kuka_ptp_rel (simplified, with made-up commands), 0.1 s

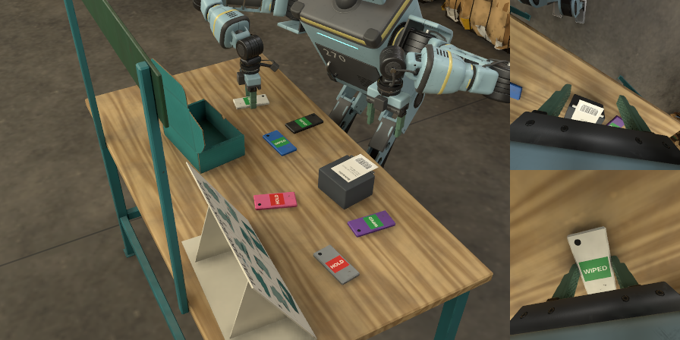R joints 137 50 -112 133 -91 76 -67, 388 -202 12, 1 -1 -100, 53 85 0, 58. L joints 154 74 -101 128 108 -100 54, 381 337 156, 0 0 -100, 0 100 0, 84. Torso joints 315. Base. Camera 1624 1058 1172, -54 -54 -64, -70 72 -3

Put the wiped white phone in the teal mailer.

R: GRIP(50.1)
